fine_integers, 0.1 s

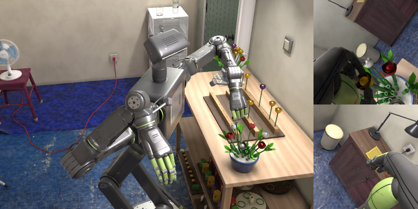R 200 -460 433, -1 0 -100, 82 -57 0, 96, tips 15 -12 123, 21 106 124, 4 106 125, -13 107 122, -28 104 102. L 354 129 259, 22 -3 -98, -22 97 -8, 15, tips 17 -24 106, 17 -66 108, 6 -44 73, -10 -40 65, -22 -39 58. Base. Camera 472 -1177 1149, -31 79 -53, 93 36 -2
19961,-46031,43342,27787,14638,-121,9600,1497,-1205,12306,2110,10566,12423,396,10634,12532,-1253,10670,12162,-2814,10437,10222,35364,12934,25916,-3328,29056,-779,1547,1713,-2424,10596,1731,-6584,10810,630,-4358,7255,-969,-4002,6517,-2151,-3945,5835,0,0,0

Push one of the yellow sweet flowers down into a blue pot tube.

19957,-46029,43343,27787,14637,-129,9600,1492,-1200,12307,2112,10562,12425,393,10631,12533,-1256,10666,12164,-2816,10434,10224,35670,12878,25823,-3258,28876,-987,1470,1711,-2510,10571,1729,-6498,10710,629,-4370,7229,-975,-4045,6477,-2108,-3953,5773,-3,0,0
